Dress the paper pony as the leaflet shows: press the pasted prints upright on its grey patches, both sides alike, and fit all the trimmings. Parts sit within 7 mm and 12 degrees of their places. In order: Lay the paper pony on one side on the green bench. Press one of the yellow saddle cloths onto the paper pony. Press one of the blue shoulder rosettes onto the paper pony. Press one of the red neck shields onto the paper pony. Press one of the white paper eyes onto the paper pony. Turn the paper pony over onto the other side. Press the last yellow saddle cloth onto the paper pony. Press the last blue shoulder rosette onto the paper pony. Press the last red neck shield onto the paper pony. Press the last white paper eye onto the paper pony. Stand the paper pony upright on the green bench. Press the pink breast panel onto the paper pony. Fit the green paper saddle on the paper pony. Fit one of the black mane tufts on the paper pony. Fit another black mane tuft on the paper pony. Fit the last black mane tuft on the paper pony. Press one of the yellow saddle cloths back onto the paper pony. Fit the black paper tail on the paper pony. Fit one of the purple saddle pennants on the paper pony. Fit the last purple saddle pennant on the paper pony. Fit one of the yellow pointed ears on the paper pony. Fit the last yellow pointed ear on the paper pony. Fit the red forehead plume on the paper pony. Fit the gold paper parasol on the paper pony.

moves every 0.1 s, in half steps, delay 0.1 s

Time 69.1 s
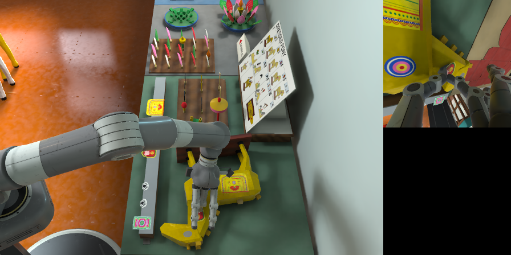C551 R496787400480589460519463409000t500488676i530599675m500506678r470603674e450664380

R500508492536500506500
R500508492538500506500
R500508490538502506500
R501506488536502506500
R503504488534500506500
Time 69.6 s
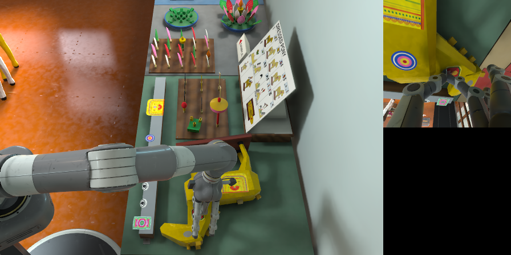C551 R496790399475596491520496402000t500488676i530599675m500507678r470603674e448665358

R503504488530500503500
R500504490524500503500
R500508494514502503500
R500514498508502502500
Rm500490496
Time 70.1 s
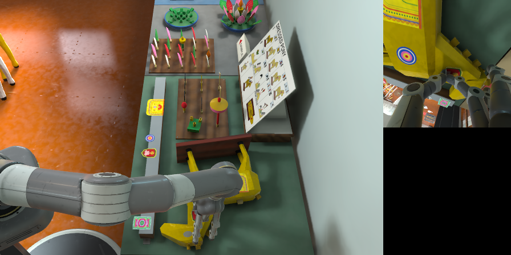C551 R496791397472595514520520404000t500487676i530599675m500506677r470603674e446670344

hold
hold
Rt500497499i500505497m500504501r500502499
Ri500506497
Rt500497499
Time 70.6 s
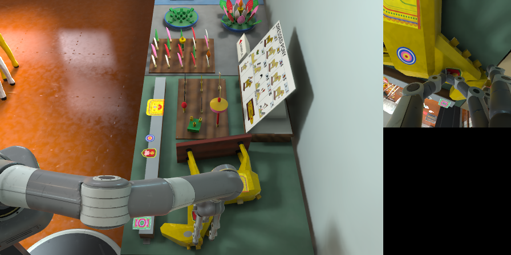C551 R496791397472595516519522404000t500486676i530600675m500505677r470603674e446671343

Rt500497499i500506497m500505502r500502499
Rt500497499i500505497r500502499
Rt500497499
Rt500496499i500502499r500502499
Rt500496499r500502499
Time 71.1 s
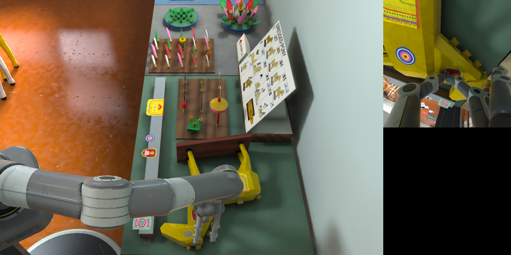C551 R496791397471595516519522404000t500481674i530609670m500505676r470605672e446671343

hold
R498506502
hold
Rt500492502i500502499m500505502r500502499
Rt500490502
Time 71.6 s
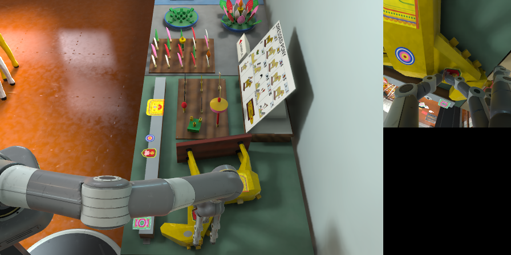C551 R496791397471595516519522404004t500477674i530610669m500505675r470607671e446671343

R498506502502498500500t500490502i500502499r500502499
R498506500506498500500t500491502r500502499e499516484
R498504502508500502500t500491501
R498504502508500502500i500502499r500502499
R498504502506500502500i500502498m500505502
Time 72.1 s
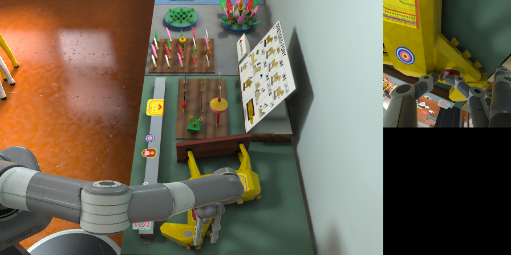C551 R496792397471594519519525405013t500467676i530612667m500504674r470609670e446673341

R498502502508500500500i500502498r500502499
R498504502508500500500t500496499m500505502r500502499
R498506500508500502500i500502498m500505502r500502499
Rt500499499i500502498m500505502
Rt500501500i500502498r500502499
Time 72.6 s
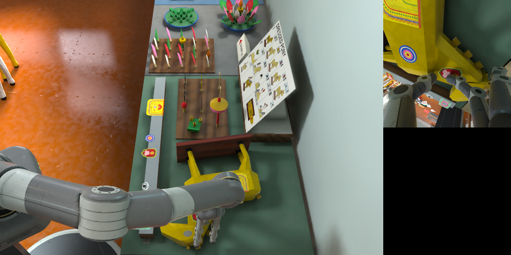C551 R496791397470592524519530407021t500464675i530609670m500508676r470612667e445674338

Rt500503500i500502499
hold
Rt500501501i500502499m500501501r500502498
Ri500502499m500500501
Ri500502499r500503498
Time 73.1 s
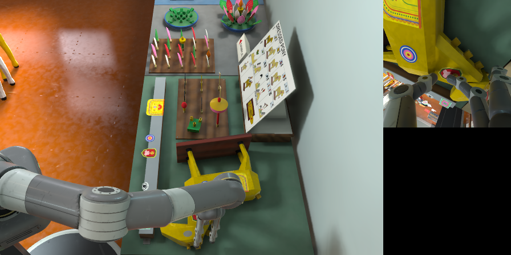C551 R496791397470592524519530407019t500466675i530608671m500508676r470613667e445675338

Rr500505496
Ri500502499m500503502r500505496
R500500500500500500500i500502499m500505502r500502498
Ri500502499r500502498
Ri500502499m500505502
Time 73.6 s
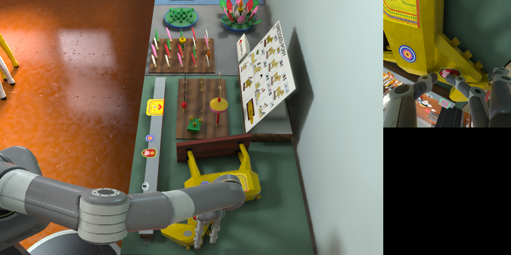C551 R496791397470592525519531407018t500465676i530610669m500507676r470616664e445675337

Rm500505502r500502498
Ri500502499r500502498
R498504502r500502498
R498506504i500502499r500502498
R496508506r500502498
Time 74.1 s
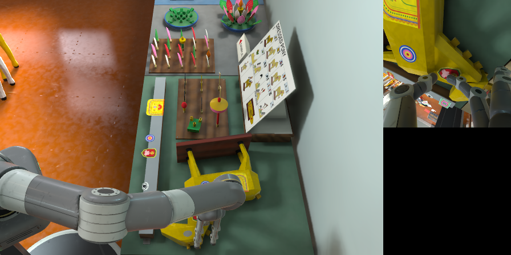C551 R496791397470592525519531407020t500465676i530612668m500508676r470614666e445675338

hold
R498506506502500500500i500502498m500504502
Ri500502498m500503502r500502498
Ri500503497
Ri500505496
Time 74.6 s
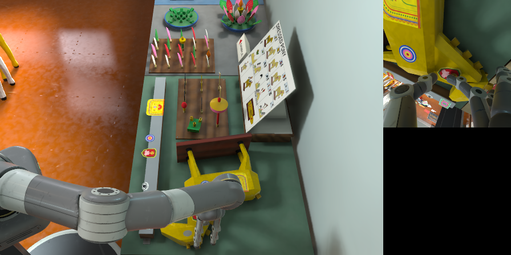C551 R496791397470592525519531407020t500465676i530614666m500508676r470613666e445674338

Ri500505496
R498500504t500506500i500509493m500509502r500512490
R498476500t500512500
R498450496498498498500t500512500
R498432494490492492500t500508500m500503501r500506495
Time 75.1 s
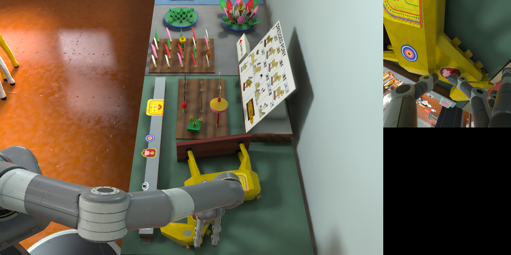C551 R496789397470592525519531407021t500470676i530624658m500514677r470619662e444673338

R496428496485484487500t500500499i500499501m500496499r500502498e479430517
R494434498481480485500t500504500i500499500m500501500r500502498
R492444500479478483500t500502499m500497499r500501499
R490450502477478483500t500506499i500498502m500494498r500497503
R486454505477478485500t500503500i500504497m500502500r500501499
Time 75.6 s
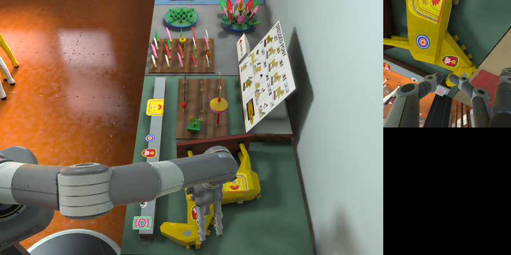C551 R495772396480598508535514408014t500478675i530621660m500515678r470624658e438654343

R484460507477478485500i500504496m500499500r500499500
R480466509475478485500i500504496m500505502r500502498e478450545
R475472511475478485500i500504496m500503501
R473478513475478487500
R471484515475478487500
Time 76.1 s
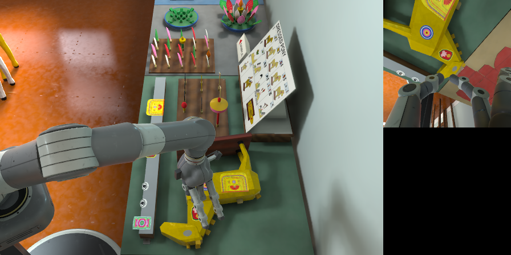C551 R490761397496598483554488417012t500481675i530620661m500516678r470625657e431638355

R469490517475478485500
R465494516475478485500
R461500518475478487500
R459506520477478487500i500505496
R455512520477478485500e496492554
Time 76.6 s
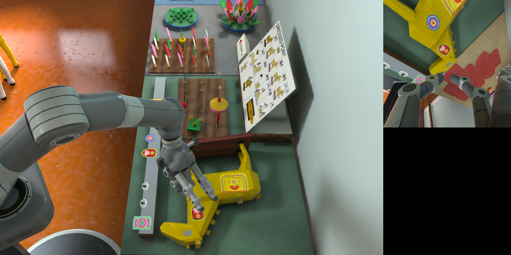C551 R482759401516591462566462436013t500481675i530621660m500517678r470625657e426629370

R451518518477478485500i500503497
R449522520477478485500
R447528520479476483500
R443534519479476481500
R439540517481476481500
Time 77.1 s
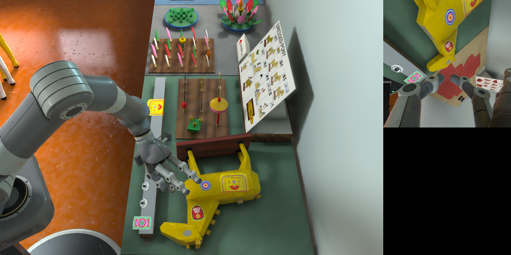C551 R469764406538577450570440461013t500481675i530625657m500517678r470625657e426629386

R435546519483476481500
R431552517483476481500
R431558513485476479500e517582613
R431562511489474479500e509598621
R432562509491474480500e494606626
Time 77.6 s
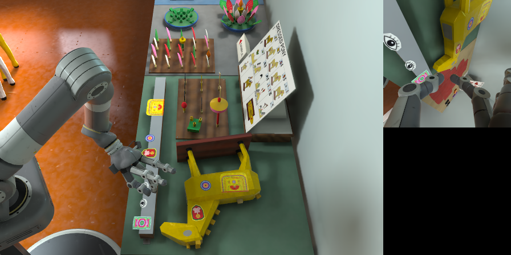C551 R452776410563560450563423488013t500481675i530625656m500517678r470625657e430644413

R438558505493478482500
R448550504497482484500
R462538502499486488500
R474526501498490494500
R488512499498496498500
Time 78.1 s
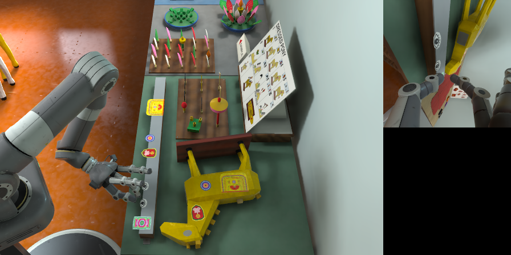C551 R437790412581545462550414503013t500481675i530625656m500517678r470625657e424670442

hold
hold
hold
hold
R506524500500500494500
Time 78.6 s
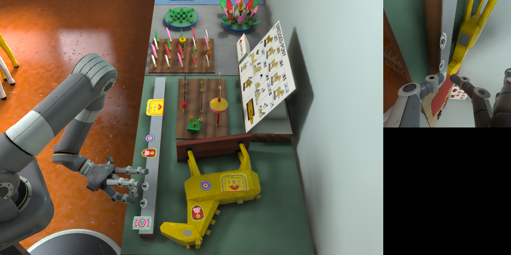C551 R436792412582544463549413505013t500481675i530625656m500517678r470625657e423673444

R512546499501500488500
R516544501499500488500
R518530501498500490500
R516512499
R512498499
